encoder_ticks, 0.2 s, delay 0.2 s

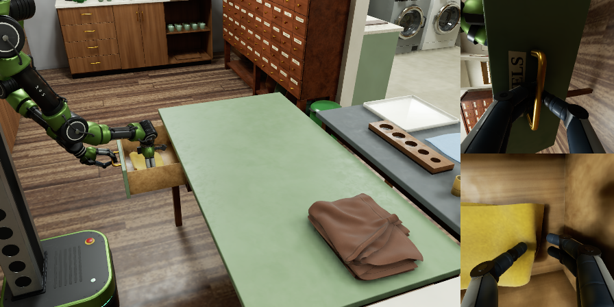R joints -27 16 56 32 -61 104, 490 21 678, 0 -15 -99, -2 -99 15, 31, tips 0 -25 145, 12 23 147, -12 23 146. L joints -42 -32 91 -29 -40 60, 344 147 704, 93 -1 -37, -37 0 -93, 0, tips 0 5 144, 12 1 145, -12 0 144. Torso joints 658. Base. Camera 320 -1504 1687, 29 80 -52, 94 -34 0
1746,2235,2682,2413,1359,3234,31,0,-25,145,12,23,147,-12,23,146,1572,1687,3079,1719,1588,2734,0,0,5,144,12,1,145,-12,0,144,658,0,0,2048

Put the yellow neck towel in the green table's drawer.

1723,2246,2679,2321,1341,3300,27,0,-22,145,12,20,146,-12,21,146,1570,1685,3084,1721,1585,2733,0,0,-12,134,12,12,137,-12,9,139,658,0,0,2048
